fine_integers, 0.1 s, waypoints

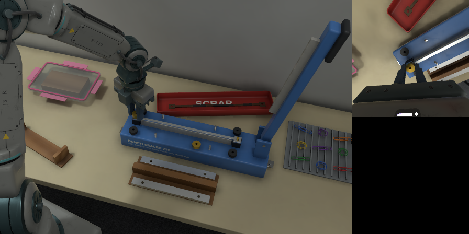R 501 -28 97, 1 0 -100, -22 -97 0, 23. Base. Camera -138 -466 951, 60 29 -75, 45 -89 2
50078,-2807,9685,31211,-3552,104,2325,0,0,0

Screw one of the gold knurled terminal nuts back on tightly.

50102,-2891,9718,31220,-3457,92,3425,-5,0,-9
